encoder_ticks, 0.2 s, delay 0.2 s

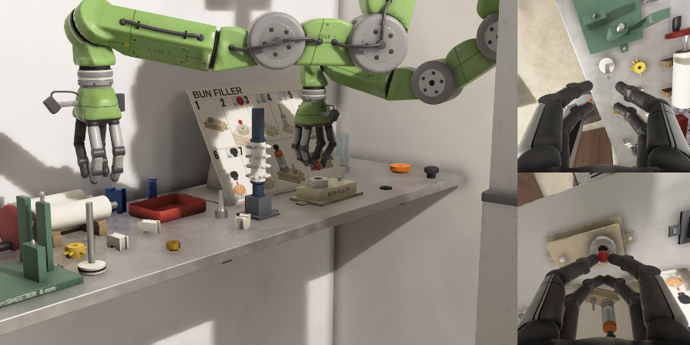R joints -8 -14 56 63 131 132 67, 480 -142 92, 0 0 -100, 31 95 0, 12, tips 18 -14 146, 18 14 146, -18 6 146, -18 -6 146. L joints 42 13 67 22 135 127 -109, 466 544 182, 0 0 -100, 93 -38 0, 32, tips 18 24 146, 18 -24 147, -18 -24 147, -18 24 147. Torso joints 839. Base. Camera -594 1458 466, 60 -77 -20, -79 -61 0
1959,1888,2687,2761,3542,3554,2813,12,18,-14,146,18,14,146,-18,6,146,-18,-6,146,2527,2200,2805,2297,3584,3496,803,32,18,24,146,18,-24,147,-18,-24,147,-18,24,147,839,0,0,2048

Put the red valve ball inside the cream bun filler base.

1961,1901,2636,2767,3583,3495,2844,0,18,-6,143,18,2,142,-18,-5,141,-18,5,141,2527,2200,2805,2297,3584,3496,802,32,18,24,146,18,-24,146,-18,-24,146,-18,24,146,840,0,0,2048
